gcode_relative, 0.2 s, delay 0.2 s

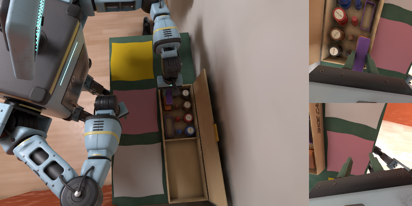R 293 -115 156, 6 -7 -100, -74 -67 1, 50. L 490 75 124, 8 -25 -97, -95 -31 0, 31. Base. Camera 491 -236 1039, -6 26 -96, 97 23 0

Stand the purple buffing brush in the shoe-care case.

T2 G91 G1 X12.5 Y-42.0 Z-1.4 A0.0 B0.0 C0.0 S19.8
